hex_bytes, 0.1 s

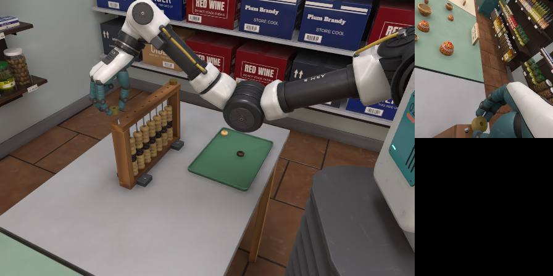R -212 389 687, 1 100 -1, -80 0 -61, 19, tips 15 29 124, 23 63 126, 6 63 126, -10 43 56, -22 41 51. Base. Camera 650, 3 57 82, 100 -4 0

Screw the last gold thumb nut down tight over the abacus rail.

8067F9825800800800F52800800800800800800800800800800800800800800800800800800
